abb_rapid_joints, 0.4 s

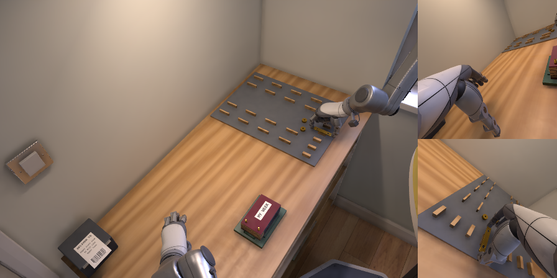R joints -21 79 -54 114 -34 -43 123, 283 -478 31, 1 0 -100, 94 -33 2, 43, tips 12 10 134, 16 93 136, 7 47 73, -11 44 65. L joints 29 37 -51 93 71 -31 -21, 610 85 67, 5 -33 -94, -53 79 -31, 104, tips 9 10 133, 25 -112 135, 6 -113 135, -11 -113 131. Torso joints 905. Base. Camera 342 416 956, 28 -60 -75, -94 -33 -9
T_ROB_R: MoveAbsJ [-21.2,79.0,-53.6,113.5,-33.5,-42.8,123.0], vmax, fine, tool0;
T_ROB_R: g_MoveTo 43.4;
T_ROB_R: Set_thumb [12.0,10.3,134.0];
T_ROB_R: Set_index [16.1,92.6,135.5];
T_ROB_R: Set_middle [6.7,47.1,73.4];
T_ROB_R: Set_ring [-10.8,43.6,65.2];
T_ROB_L: MoveAbsJ [29.3,37.4,-51.1,92.6,71.1,-31.1,-20.9], vmax, fine, tool0;
T_ROB_L: g_MoveTo 103.7;
T_ROB_L: Set_thumb [8.8,9.9,133.1];
T_ROB_L: Set_index [24.9,-112.4,134.9];
T_ROB_L: Set_middle [6.5,-112.6,135.3];
T_ROB_L: Set_ring [-11.3,-113.3,131.3];
Set_torso [905.1];
Set_base [0.0,0.0,0.0];

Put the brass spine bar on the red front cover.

T_ROB_R: MoveAbsJ [-22.0,81.4,-52.8,116.5,-32.4,-43.7,122.9], vmax, fine, tool0;
T_ROB_R: g_MoveTo 28.8;
T_ROB_R: Set_thumb [12.0,16.2,133.9];
T_ROB_R: Set_index [16.5,86.9,135.6];
T_ROB_R: Set_middle [6.7,48.1,70.7];
T_ROB_R: Set_ring [-10.8,44.6,63.3];
